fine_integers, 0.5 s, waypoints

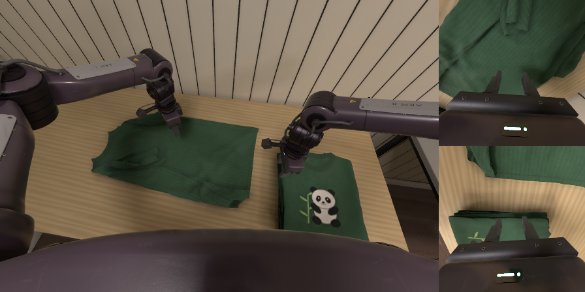R 405 -227 136, 0 1 -100, 100 -3 0, 44. L 576 175 142, 0 1 -100, 88 47 0, 44. Base. Head 0 58. Camera 128 -7 735, 53 0 -85, 0 -100 0
40464,-22695,13638,-22510,-21780,-72,4392,57639,17488,14176,-16171,-26860,-110,4380,0,0,0,-27,10119

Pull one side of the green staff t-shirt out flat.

40310,-22248,13811,-22539,-21814,-41,4392,57481,17955,14217,-16186,-26893,-68,4381,-2737,10713,-882,-50,10109
